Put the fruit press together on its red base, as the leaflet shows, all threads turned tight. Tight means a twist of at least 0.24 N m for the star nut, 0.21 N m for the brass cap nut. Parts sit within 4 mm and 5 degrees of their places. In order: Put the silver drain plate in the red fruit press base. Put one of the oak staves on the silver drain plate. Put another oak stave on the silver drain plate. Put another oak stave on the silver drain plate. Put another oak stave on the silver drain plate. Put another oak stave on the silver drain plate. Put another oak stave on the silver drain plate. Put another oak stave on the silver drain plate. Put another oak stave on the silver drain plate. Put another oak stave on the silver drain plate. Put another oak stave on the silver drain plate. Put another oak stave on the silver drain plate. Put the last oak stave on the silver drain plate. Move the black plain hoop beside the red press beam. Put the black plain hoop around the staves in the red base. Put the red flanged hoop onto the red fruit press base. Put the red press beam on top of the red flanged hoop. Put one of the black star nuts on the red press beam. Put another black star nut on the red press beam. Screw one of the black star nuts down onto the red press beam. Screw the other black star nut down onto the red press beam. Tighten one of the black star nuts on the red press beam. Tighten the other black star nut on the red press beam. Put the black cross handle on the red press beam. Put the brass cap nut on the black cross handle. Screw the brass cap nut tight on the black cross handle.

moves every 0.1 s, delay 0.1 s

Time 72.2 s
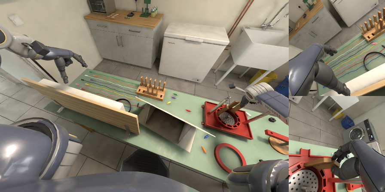C554 R662636333519597484578495562013t514533624i524561625m507561625r490543556l478542551e629565248 L421574339500600500468500405096t515512623i523394624m506394625r490460566l479461560e378569262

Rt501497500i500503500r500498506l500499503
Rr500499504l501498505
Rl501499503
Rr500500502
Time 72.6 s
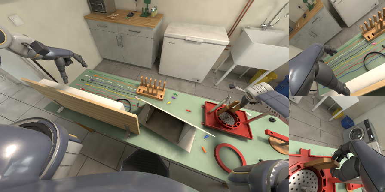C554 R662636333520597484578495562020t515529624i524564625m507564625r490541561l478540555e629565248 L421574339500600500468500405096t515512623i523394624m506394625r490460566l479461560e378569262

Rl500500502
R499497499m499500500r500500502
R497484501500498500500r500500502l500500502e501488500
R491472504500496500500r500500502
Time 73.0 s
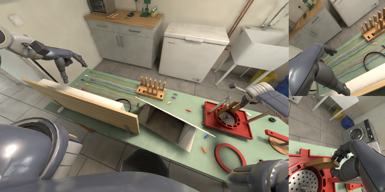C554 R662635333519597484578495563020t515529624i524564625m506564625r490541563l478539557e629564248 L421574339500600500468500405096t515512623i523394624m506394625r490460566l479461560e378569262

R474475511501489501500r500500502l501500502
R457485519501482502500e500493501
R450495524501479503500r500499501e499498507
R448502525501478503500r500499501e498502512
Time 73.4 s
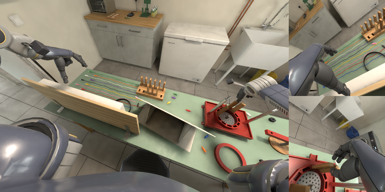C554 R649626340521597489564495577020t515529624i524564625m506564625r490541565l479539560e630559248 L421574339500600500468500405096t515512623i523394624m506394625r490460566l479461560e378569262

R447506525501478503500e498503512
R447505525501478503500e497505515
R447504525501477503500e496505518
R447504524501477503500e495506519
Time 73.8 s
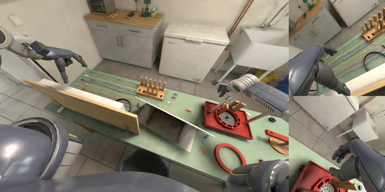C554 R626628351519598497535496594020t515529624i524564625m506564625r490540566l479539560e629560253 L421574339500600500468500405096t515512623i523394624m506394625r490460566l479461560e378569262

R447505523501478503500e494507520
R447504523501478503500e492505524
R446504521501478503500e491505524
R445503519501477503500e489505526
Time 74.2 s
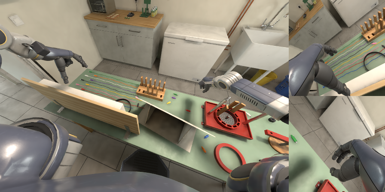C554 R602631362515599503501496600020t515529624i524564625m506564625r490540566l479539560e626562263 L421574339500600500468500405096t515512623i523394624m506394625r490460566l479461560e378569262

R445502517500477503500e488506525
R445503516500478503500e485508528
R444503515499478503500e483509528
R444502513499477503500e480512529
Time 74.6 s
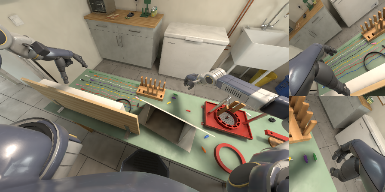C554 R577633370509599507468496595020t515529624i524564625m506564625r490540566l479539560e620565274 L421574339500600500468500405096t515512623i523394624m506394625r490460566l479461560e378569262

R443501511499477503500e478512528
R443502510499478502500e474514529
R443502509499478502500e471515528
R443502508499477503500e467516528
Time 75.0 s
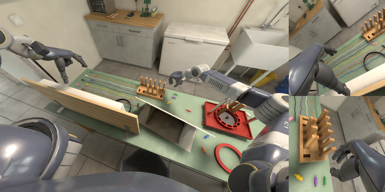C554 R552634376503600506438497578020t515529624i524564625m506564625r490540566l479539560e611570286 L421574339500600500468500405096t515512623i523394624m506394625r490460566l479461560e378569262

R443501508499477503500e461514530
R443501509499478502500e455511530
R443501509499478502500e448509529
R445502508499479502500e443507526
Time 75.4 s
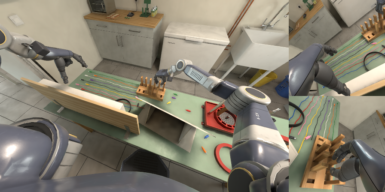C554 R526634380497600504415496553020t515529624i524564625m506564625r490540566l479539560e594575299 L421574339500600500468500405096t515512623i523394624m506394625r490460566l479461560e378569262

R457506506499483502500e448504519
R472509503500488501500
R488506501
hold
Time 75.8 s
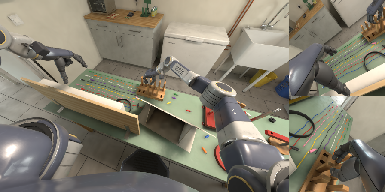C554 R509637382495600501405495532020t515529624i524564625m506564625r490540566l479539560e573577307 L422574338500600500468500405096t515512623i523394624m506394625r490460566l479461560e378569261

hold
R502499498500500500500
hold
R500499499
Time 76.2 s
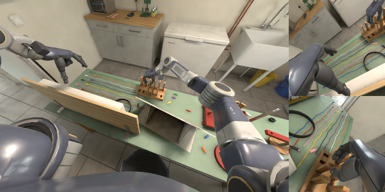C554 R509638382495600501405495532020t515529624i524564625m506564625r490540566l479539560e572577308 L422574339500600500468500405096t515512623i523394624m506394625r490460566l479461560e378569262

hold
R501500498
R502505498
R502511498501500500500
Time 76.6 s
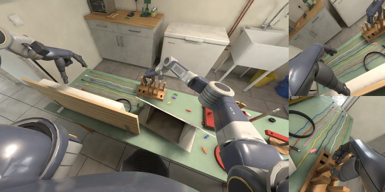C554 R509638382495600501405495532020t515529624i524564625m506564625r490540566l479539560e572578308 L422574339500600500468500405096t515512623i523394624m506394625r490460566l479461560e378569262

R501513498
R501511498t500504500i500495500m500496500
R501506498t500505500m500495500
Rt500505500i500494500m500495500
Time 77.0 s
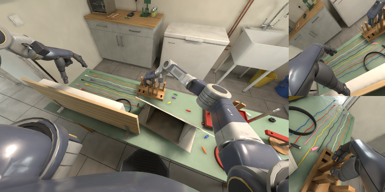C554 R510643382495600502405495532016t515531624i524562626m506562625r490540566l479539560e571580307 L422574339500600500468500405096t515512623i523394624m506394625r490460566l479461560e378569262

Rt500504500i500494500m500495500
Rt500502500i500494500m500495500
Rt500503499i499498499m500499499
Rt501512497i498496498m500497498r500500498l500500498
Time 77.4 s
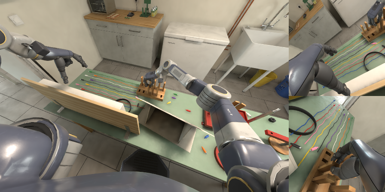C554 R510643382495600502405494532009t515533625i525556626m506557626r490540566l479539560e571581307 L422574339500600500468500405096t515512623i523394624m506394625r490460566l479461560e378569262

Rt502519493i498494497m500494496r500500497
Rt502520493i498491497m500492496r500500497l501500497
Ri498489496m499491496r500500497
R500497498m499490496r500500497l501500498
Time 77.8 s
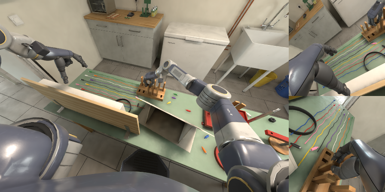C554 R510644382495600502405495532007t515536624i524558626m507558625r490540563l479539557e571581307 L422574339500600500468500405096t515512623i523394624m506394625r490460566l479461560e378569262

R500484498r500500497l500500498
R501468499r500500497l500500498
R501452499
R502443498i498490496r500501497l500501498e510471504
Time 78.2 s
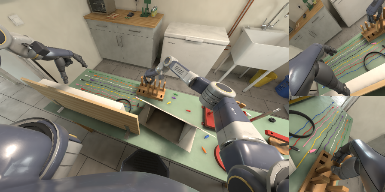C554 R509634382495600502405494532007t515535624i524557626m506557625r490540560l479539554e573578307 L422574338500600500468500405096t515512623i523394624m506394625r490460566l479461560e378569262

R503440498e508468504
R508442497500501500500e510471501
R523451495500505500500r500501499l500501498e522477495
R540463493499508501500e533482489
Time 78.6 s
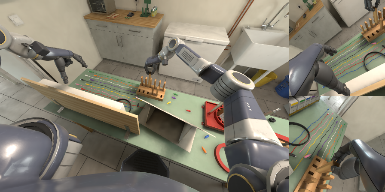C554 R512609381495600503406495533007t515535624i523557626m506557625r490541557l479540553e578565308 L422574338500600500468500405096t515512623i523394624m506394625r490460566l479461560e378569262

R553480491499510501500e541491481
R559493490500512500500r499501499e543499476
R560499490500513500500e540502474
R559500490500512500500e535502474
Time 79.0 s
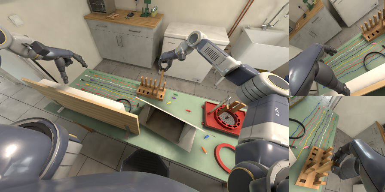C554 R535602378495600504413494549007t515535624i523557626m506557625r490542556l478541551e596561300 L422575339500600500468500405096t515512623i523394624m506394625r490460566l479461560e378569262

R559501489499512500500e532501472
R559501489499512500500e529500471
R559503488500512500500e526502471
R559505485500513500500e524505470
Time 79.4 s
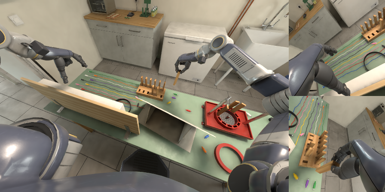C554 R561602374496600504424494564007t515535624i523557626m506557625r490542556l478541551e611560287 L421574339500600500468500405096t515512623i523394624m506394625r490460566l479461560e378568262

R558507483500513500500e522506468
R557509482500512500500e519507468
R555511480500512500500e517506467
R554513478499512500500e514507469
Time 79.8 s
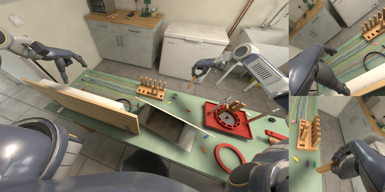C554 R586606367496600505437494578007t515535624i523557626m506557625r490542556l478541551e621563273 L421574339500600500468500405096t515512623i523394624m506394625r490460566l479461560e378569262

R553514477499512500500e512507467
R552516476500512500500e510508467
R551518474500512499500
R550518473500512499500
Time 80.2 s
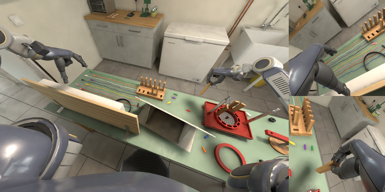C554 R609613358497600505453494588007t515535624i523557626m506557625r490542556l478541551e627567258 L421574339500600500468500405096t515512623i523394624m506394625r490460566l479461560e378569262

R549519473500512500500e503512471
R550519473500512500500e502509475
R549519473499511500500e500510478
R546518474499511500500e499510481
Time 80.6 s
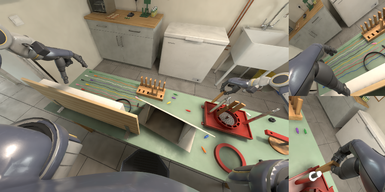C554 R632622346498600506470494595007t515535624i523557626m506557625r490542556l478541551e629572245 L421574339500600500468500405096t515512623i523394624m506394625r490460566l479461560e378569262

R537514479500509500500e499507487
R526509486500506499500e499504492
R512504493500503499500e500502498
R503501497e500500499
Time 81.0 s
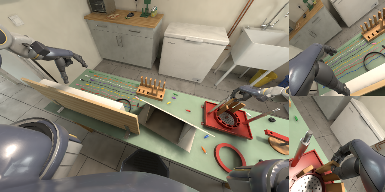C554 R646627339499600505481495598007t515535624i523557626m506557625r490542556l478541551e628575239 L421574339500600500468500405096t515512623i523394624m506394625r490460566l479461560e377569262

hold
hold
R500499500
R501500502499501499500
R501503501
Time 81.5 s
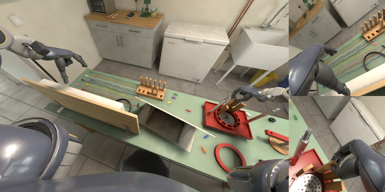C554 R646628338499600505481495598007t515535624i523557626m506557625r490542556l478541551e628575238 L421574339500600500468500405096t515512623i523394624m506394625r490460566l479461560e378569262

R500507500
R499510499
R499511499
R499513499
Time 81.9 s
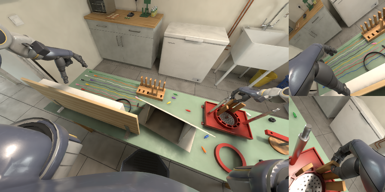C554 R647631339500600504482496598007t515535624i523557626m506557625r490542556l478541551e628577239 L421574339500600500468500405096t515512623i523394624m506394625r490460566l479461560e378569262

R499512499
R500507499
hold
Ri499491497r500501500
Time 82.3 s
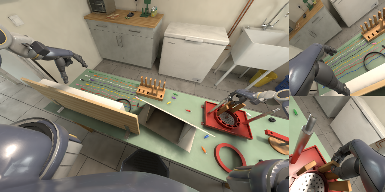C554 R647636339500600504482496598007t515535624i523557626m506557625r490542556l478541551e627579240 L421574339500600500468500405096t515512623i523394624m506394625r490460566l479461560e378569262

hold
Rt501514496i499493498m500493497
Rt500505499i499498499m500497499
Rt500499500i499501500m500501500r500499500
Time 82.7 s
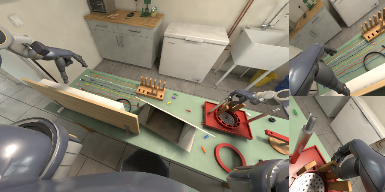C554 R647636339500600504482496598007t515535625i524557626m506557625r490543556l478541551e627580240 L421574339500600500468500405096t515512623i523394624m506394625r490460566l479461560e378569262

Rt500498500i499502500m500502500
Rt500497500i500503500m500503500
Rt500496500i500504500m500504500
Ri500505500m500505500r500499502l500500503
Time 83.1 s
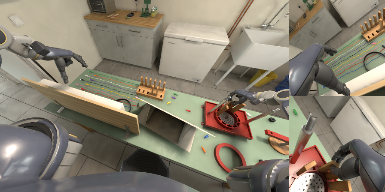C554 R647636339500600504482496598013t515532625i524560626m506560626r490542556l478541551e627579240 L421574339500600500468500405096t515512623i523394624m506394625r490460566l479461560e378569262

Rr500499506l500499503
Rr500499506l501498506
Rr500500503l500499503
Rr500500502l500500503
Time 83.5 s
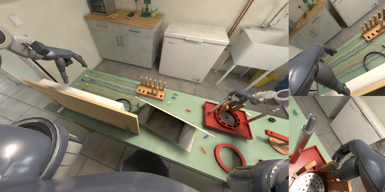C554 R647636339500600504482496598020t515529625i523564626m506564626r490541562l479540556e627580240 L421574339500600500468500405096t515512623i523394624m506394625r490460566l479461560e378569262

Rr500500502l500500502
R499497500m500499500
R496484501500499500500r500500502l501500501
R490472504500497500500r500500502l501500501e504483501
R475473512501494499500e504484506
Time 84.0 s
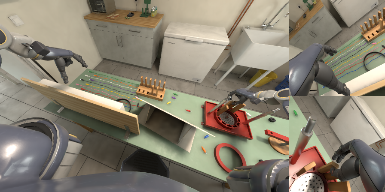C554 R646633339500600504481496598020t515529625i523564626m506564626r490541564l478540558e627578240 L421574339500600500468500405096t515512623i523394624m506394625r490460566l479461560e377569262

R458482521501490497500e502489514
R449491526501488497500e499496519
R447497527502487497500e498498523
R447499526502487498500e496501526
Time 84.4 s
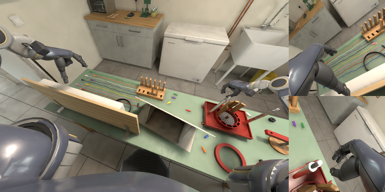C554 R631625348502600506468495595020t515529625i523564626m506564626r490541566l479539559e628573245 L421574339500600500468500405096t515512623i523394624m506394625r490460566l479461560e378569262

R448499525502487498500e495500529
R447500524502487497500e493501530
R446501523502487497500e491501532
R444501521502487498500e490500530
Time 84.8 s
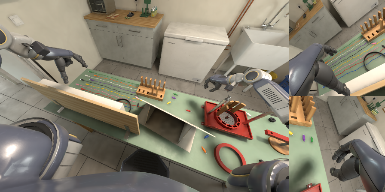C554 R607625359505599509450495586020t515529625i523564626m506564626r490541566l479539559e626573256 L421574339500600500468500405096t515512623i523394624m506394625r490460566l479461560e378569262

R444502519503487498500e488501531
R444504517503487498500e486502531
R444505515503486498500e484503530
R444505513503487498500e482504530
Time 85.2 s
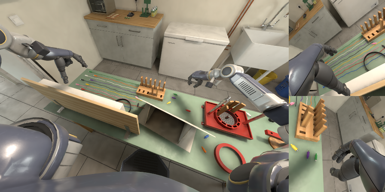C554 R583626368506599513434494574020t515529625i523564626m506564626r490541566l479539559e621573270 L421574339500600500468500405096t515512623i523394624m506394625r490460566l479461560e378569262

R443506511503487498500e480504530
R442508508503487498500e478505529
R443508507503487498500e476506527
R443508506503487499500e473506528
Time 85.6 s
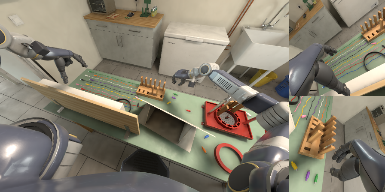C554 R558629374506598519420494559020t515529625i523564626m506564626r490541566l479539559e613574283 L421574339500600500468500405096t515512623i523394624m506394625r490460566l479461560e378569262

R443508505503488499500e471506527
R443509505503488498500e468506526
R446509505503488499500e466506524
R458511503503490499500e471507518
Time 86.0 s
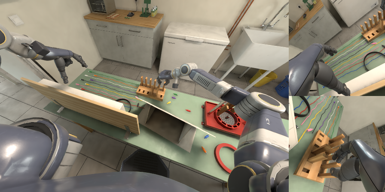C554 R532633377505597523410495542020t515529625i523564626m506564626r490541566l479539559e600577294 L421574339500600500468500405096t515512623i523394624m506394625r490460566l479461560e378569262

R472512501502493500500e479508511
R487508500501497500500e488506505
hold
hold
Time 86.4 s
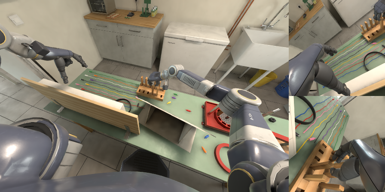C554 R519638378504596526405495532020t515529625i523564626m506564626r490541566l479539559e591579300 L422574339500600500468500405096t515512623i523394624m506394625r490460566l479461560e378569262

hold
hold
hold
R500505499
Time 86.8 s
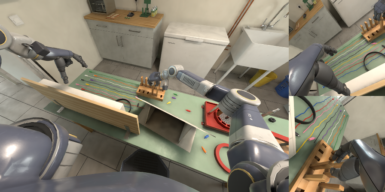C554 R519638378504596526406495532020t515529625i523564626m506564626r490541566l479539559e591579300 L422575339500600500468500405096t515512623i523394624m506394625r490460566l479461560e378569262

R501511499499499500500
R501513499
R501512499t500505500i500495500m500495500
R501507499t500506500i500494500m500494500
